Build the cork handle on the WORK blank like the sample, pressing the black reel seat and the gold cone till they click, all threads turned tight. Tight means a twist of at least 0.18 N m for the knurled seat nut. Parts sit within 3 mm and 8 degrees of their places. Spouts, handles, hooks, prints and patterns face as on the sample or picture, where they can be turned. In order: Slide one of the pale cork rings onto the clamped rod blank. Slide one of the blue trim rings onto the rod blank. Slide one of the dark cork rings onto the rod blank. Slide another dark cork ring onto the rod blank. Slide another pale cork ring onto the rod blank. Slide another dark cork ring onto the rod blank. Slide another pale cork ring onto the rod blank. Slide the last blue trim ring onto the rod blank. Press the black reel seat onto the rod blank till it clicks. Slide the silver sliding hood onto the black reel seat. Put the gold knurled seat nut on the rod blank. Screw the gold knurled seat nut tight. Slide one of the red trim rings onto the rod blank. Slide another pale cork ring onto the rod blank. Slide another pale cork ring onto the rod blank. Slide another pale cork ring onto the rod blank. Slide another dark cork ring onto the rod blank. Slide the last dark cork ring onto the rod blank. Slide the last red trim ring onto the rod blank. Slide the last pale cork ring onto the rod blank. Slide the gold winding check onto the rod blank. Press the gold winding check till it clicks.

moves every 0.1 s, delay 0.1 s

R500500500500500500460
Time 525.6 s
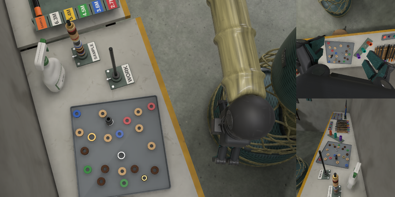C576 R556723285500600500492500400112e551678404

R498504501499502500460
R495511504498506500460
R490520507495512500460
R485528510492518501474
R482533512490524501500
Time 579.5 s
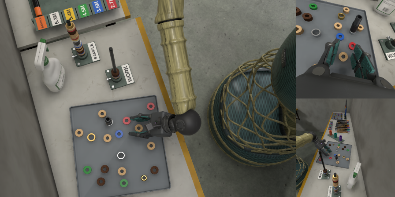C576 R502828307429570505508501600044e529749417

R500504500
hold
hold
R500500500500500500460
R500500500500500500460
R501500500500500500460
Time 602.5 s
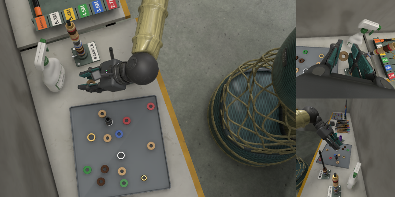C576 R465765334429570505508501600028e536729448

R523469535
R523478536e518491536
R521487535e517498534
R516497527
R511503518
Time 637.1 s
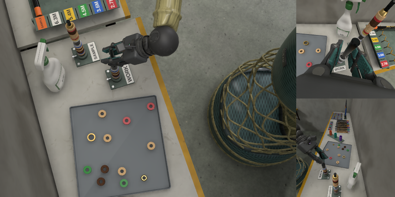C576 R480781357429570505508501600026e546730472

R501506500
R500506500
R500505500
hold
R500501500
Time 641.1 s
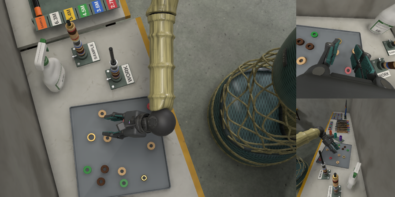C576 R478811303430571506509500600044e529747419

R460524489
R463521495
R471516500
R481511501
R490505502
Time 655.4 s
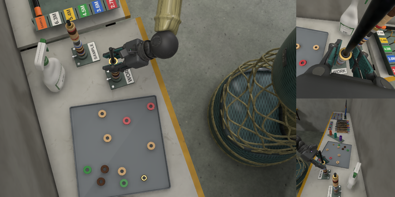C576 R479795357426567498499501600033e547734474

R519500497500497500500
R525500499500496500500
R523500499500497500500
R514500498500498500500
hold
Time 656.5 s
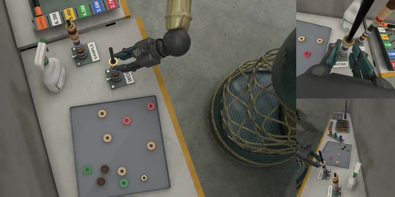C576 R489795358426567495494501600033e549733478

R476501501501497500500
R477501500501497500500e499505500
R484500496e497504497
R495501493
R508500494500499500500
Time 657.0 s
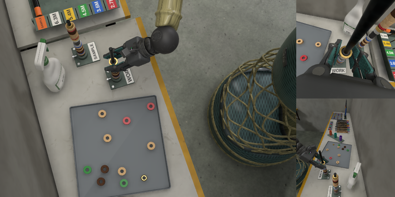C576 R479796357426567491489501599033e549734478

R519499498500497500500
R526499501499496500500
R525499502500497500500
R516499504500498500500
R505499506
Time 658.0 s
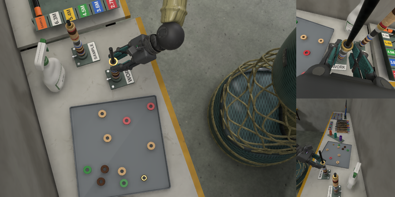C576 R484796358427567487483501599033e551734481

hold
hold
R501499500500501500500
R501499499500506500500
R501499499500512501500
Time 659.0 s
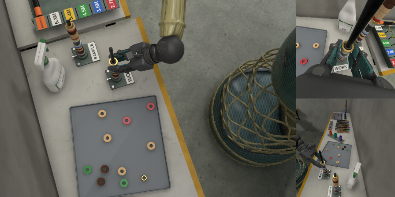C576 R484796357426567506509501600030e545734470

R501499499500513501500
R501499499500508501500
hold
hold
R501499500500503500515
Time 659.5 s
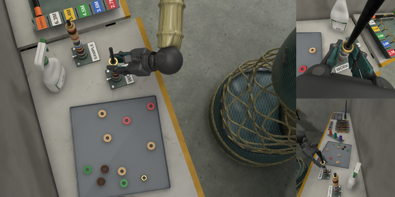C576 R484796357427566518525501597029e541735464

hold
hold
hold
hold
R501500500500500500500
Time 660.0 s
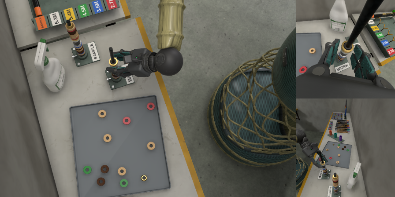C576 R484796357428566520527501596044e541735463

hold
R500500500
hold
hold
R506502498
R513505496
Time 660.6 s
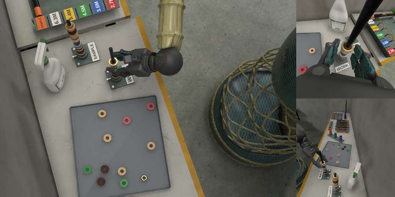C576 R484796357428566520527501596044e541735463

R523508493
R529511490
R528512485
R521512480500499499500
R511514470500497498500
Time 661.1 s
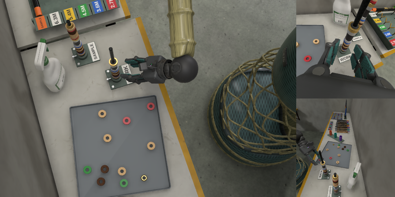C576 R497801351428566519527501596044e539738459

R503515461500495498500
R496515455500494498500
R491515453499493498500
R488517454499492498500
R487520457499492499500
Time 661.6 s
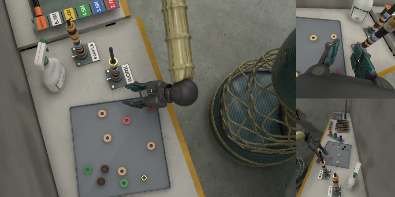C576 R496809329429569512517501599044e533743442

R487524465499494499500
R488527474499495499500
R491523486
R495517495
R497509499
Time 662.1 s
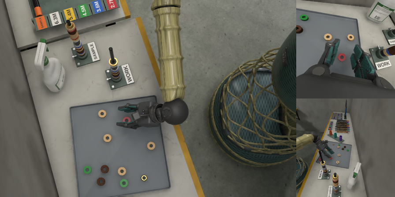C576 R491822315429570506509501600044e530750428

hold
R500499500
hold
hold
hold
R500506500
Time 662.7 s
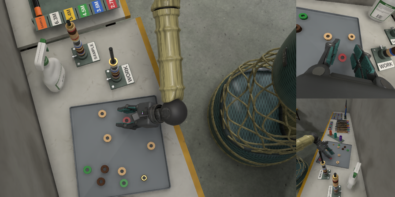C576 R490823314429570505508501600044e530752428

R500513500
R500515500
R500513500
R501508500
R501504500
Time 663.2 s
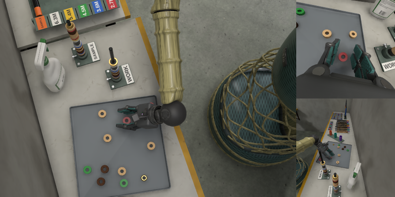C576 R490829314429570505508501600044e530755427

hold
hold
hold
R500500500500500500460
R500500500500500500460
R500500500500500500460
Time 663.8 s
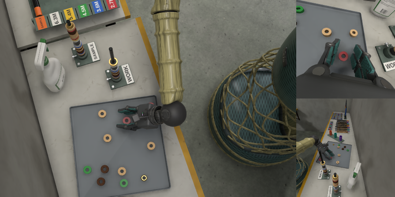C576 R490830315429570505508501600044e530755427

R500500500500500500470
hold
hold
R500496500
R500488500
R499476501
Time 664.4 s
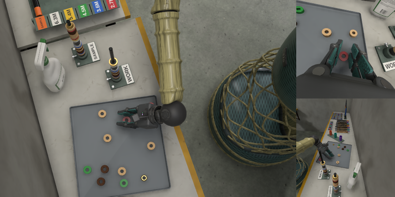C576 R490829315429570505508501600028e530755427

R499465504
R499456508
R498450511e504473516
R497448514e505472519
R496449517e506473519
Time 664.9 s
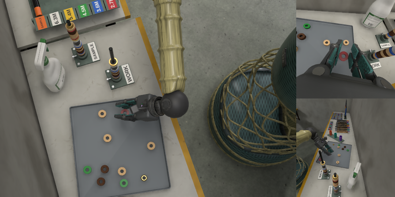C576 R490807318429570505508502600028e531744433

R495448518
R496452519
R495451521
R495451522
R495452523501500500500
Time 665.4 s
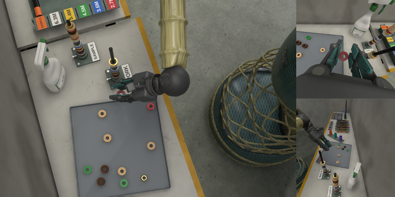C576 R487780329429570505508502600028e535728445

R494453525
R493455528e515481527
R493457532e516485529
R492466535
R491477536
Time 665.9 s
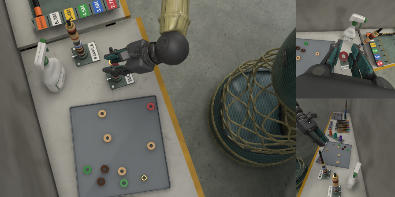C576 R483755344429570505508501600028e543716459

R492489531
R495500523
R497504514
hold
hold
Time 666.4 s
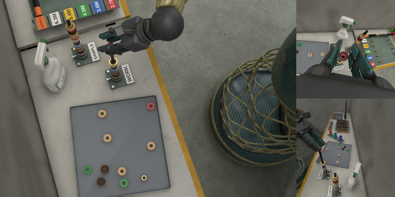C576 R480752357429570505508501600028e549715471

R500500499
hold
R500502500
R500505500
R500507499
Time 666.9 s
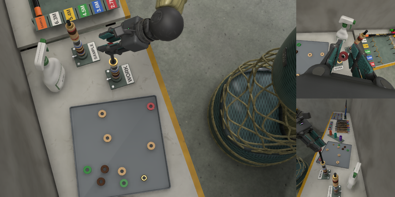C576 R480753357429570505508501600028e549715471

R500508499
R501511499
R501515500
R500523500e497514501
R500532500e496520502
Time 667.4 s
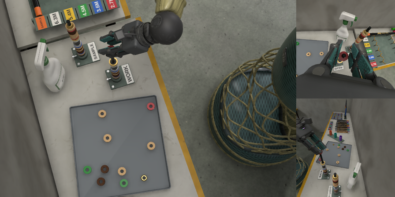C576 R480759357429570505508501600028e549717471

R500541500e495524501
R500546499
R500542499
R500528500
R500515500
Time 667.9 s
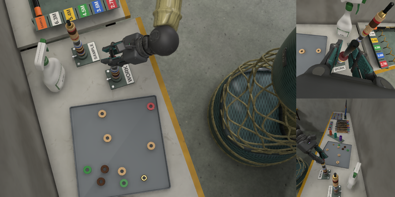C576 R480781357429570505508501600028e546729472

R500509499
R500505499
hold
hold
R500504500500500499516
hold
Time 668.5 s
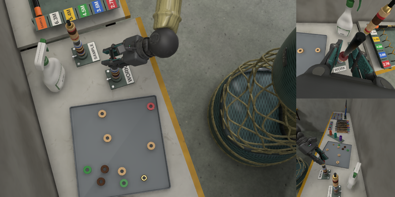C576 R480783357429570505508501600028e546731471

R499503500500500500500
hold
hold
hold
hold
R507502499
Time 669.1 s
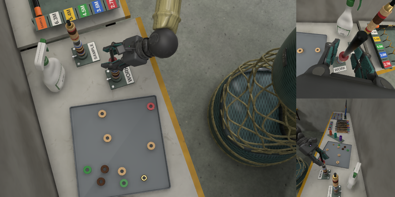C576 R480784357429570505508501600044e546732471

R515505498
R524508497
R530510496
R528511493
R521510486
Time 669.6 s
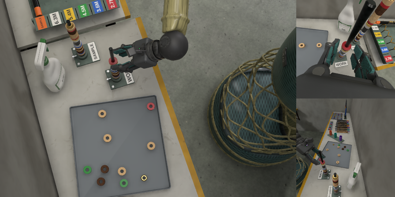C576 R489787356429570505508501600044e546733472

R512508474e487506478
R504507463e482506466
R496506456e479507456
R490506453
R484511457
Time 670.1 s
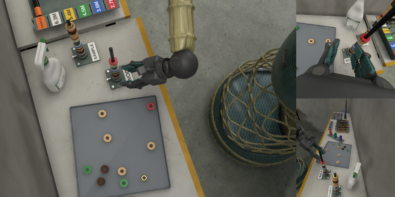C576 R494792341429570505508501600044e539736458

R479519464
R474527473
R470533480
R469537487
R469538492
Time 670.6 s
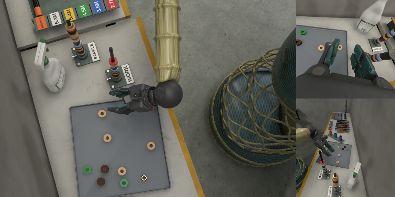C576 R483803323429571506509501600044e532742438

R471537497
R475533500
R482524501
R488516502
R494507502
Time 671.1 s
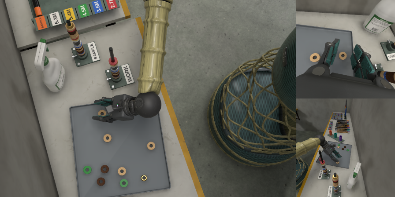C576 R469821320429571506509501600044e531753432

hold
R500500501
hold
R500501500
R500506500
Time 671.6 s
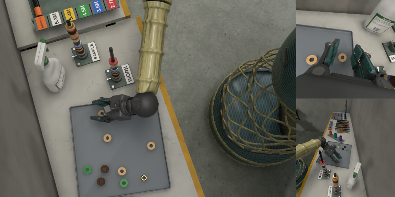C576 R467823321429570505508501600044e531754432

R500512500
R500514500
R500513500
R501508500
R501504500
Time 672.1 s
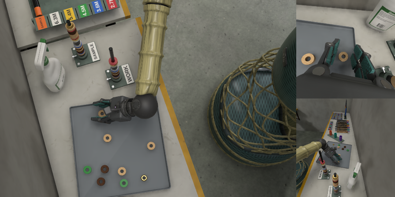C576 R467829321429570505508501600044e531757432

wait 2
R500500500
hold
R500500500500500500460
R500500500500500500460
R500500500500500500460
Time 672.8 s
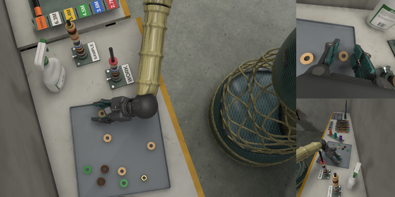C576 R467830321429570505508501600038e531757432

R500500500500500500471
R500498500
R500492500
R501484500
R501471502
